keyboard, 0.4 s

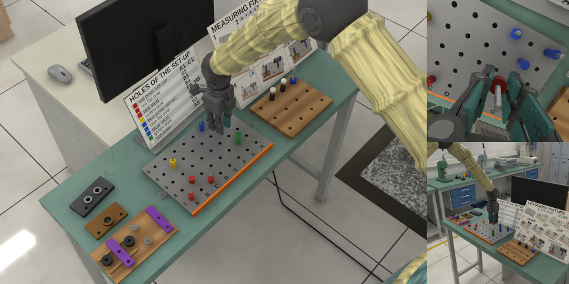R -11 1101 920, 0 100 0, 59 0 81, 22. Camera 1212, -2 79 61, 100 3 0

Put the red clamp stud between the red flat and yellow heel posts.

> a65 f12 s69 q4 x22
